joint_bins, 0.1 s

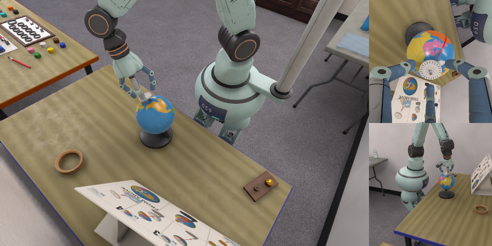R joints 34 17 113 20 65 -163, 322 -149 230, -12 38 -92, -41 82 39, 62, tips 0 -39 147, 34 20 147, -34 19 147. Torso joints 284. Base. Camera 662 270 741, -51 -35 -78, -63 78 6

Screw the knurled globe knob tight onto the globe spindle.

124 119 130 126 132 131 92 128 128 128 128 128 128 128 128 128 128 128 128 128
